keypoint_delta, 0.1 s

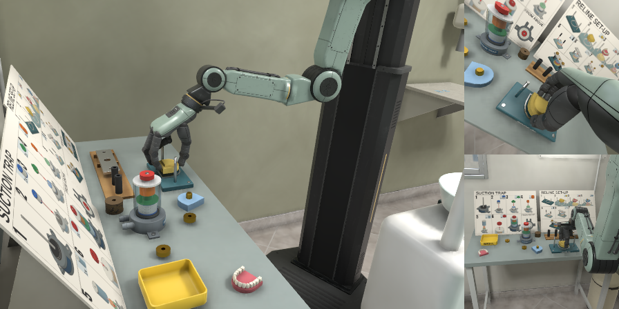R -146 458 1015, 0 100 0, -90 0 -43, 48, tips 20 22 149, 30 89 150, 8 89 150, -14 52 67. Base. Camera 1325, 3 38 92, 100 -7 0

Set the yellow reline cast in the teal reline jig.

R500502500485499493512499506t501514498i499494499m501493499r500500500 B500500500
